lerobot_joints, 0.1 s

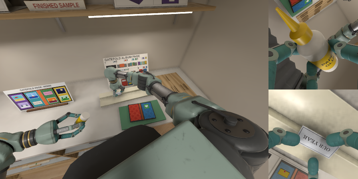R joints 67 13 -76 49 96 -103 -12, 615 -153 51, -2 -9 -100, 17 98 -9, 44, tips 0 -30 133, 25 15 133, -26 15 133. L joints 12 37 -6 126 128 -91 -115, 359 108 256, 4 -94 -34, 99 0 12, 35, tips 0 34 146, 18 -11 144, -17 -13 144. Torso joints 494. Base. Head -29 49. Camera 95 -36 686, 58 -32 -75, -48 -88 0
{"right_j1.pos": 66.6, "right_j2.pos": 12.7, "right_j3.pos": -75.7, "right_j4.pos": 49.1, "right_j5.pos": 95.7, "right_j6.pos": -102.8, "right_j7.pos": -12.4, "right_grip.pos": 31, "right_thumb_x.pos": 0.0, "right_thumb_y.pos": -30.5, "right_thumb_z.pos": 132.8, "right_index_x.pos": 25.4, "right_index_y.pos": 15.0, "right_index_z.pos": 132.6, "right_middle_x.pos": -25.9, "right_middle_y.pos": 14.8, "right_middle_z.pos": 132.7, "left_j1.pos": 11.5, "left_j2.pos": 36.8, "left_j3.pos": -6.1, "left_j4.pos": 126.4, "left_j5.pos": 128.2, "left_j6.pos": -91.5, "left_j7.pos": -114.6, "left_grip.pos": 24, "left_thumb_x.pos": 0.0, "left_thumb_y.pos": 33.7, "left_thumb_z.pos": 145.7, "left_index_x.pos": 18.3, "left_index_y.pos": -10.7, "left_index_z.pos": 144.3, "left_middle_x.pos": -16.8, "left_middle_y.pos": -12.7, "left_middle_z.pos": 144.2, "t1.pos": 493.7, "forward.pos": 0.0, "left.pos": 0.0, "turn_left.pos": 0.0, "pan.pos": -28.5, "tilt.pos": 48.7}

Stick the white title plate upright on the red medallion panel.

{"right_j1.pos": 66.0, "right_j2.pos": 12.0, "right_j3.pos": -75.7, "right_j4.pos": 47.4, "right_j5.pos": 94.5, "right_j6.pos": -101.3, "right_j7.pos": -13.9, "right_grip.pos": 31, "right_thumb_x.pos": 0.0, "right_thumb_y.pos": -29.6, "right_thumb_z.pos": 132.4, "right_index_x.pos": 25.4, "right_index_y.pos": 14.3, "right_index_z.pos": 132.2, "right_middle_x.pos": -25.3, "right_middle_y.pos": 14.7, "right_middle_z.pos": 132.2, "left_j1.pos": 11.5, "left_j2.pos": 36.8, "left_j3.pos": -6.1, "left_j4.pos": 126.4, "left_j5.pos": 128.2, "left_j6.pos": -91.5, "left_j7.pos": -114.6, "left_grip.pos": 14, "left_thumb_x.pos": 0.0, "left_thumb_y.pos": 4.4, "left_thumb_z.pos": 133.2, "left_index_x.pos": 14.0, "left_index_y.pos": 5.3, "left_index_z.pos": 138.8, "left_middle_x.pos": -10.4, "left_middle_y.pos": 8.0, "left_middle_z.pos": 135.8, "t1.pos": 493.7, "forward.pos": 0.0, "left.pos": 0.0, "turn_left.pos": 0.0, "pan.pos": -28.5, "tilt.pos": 48.7}
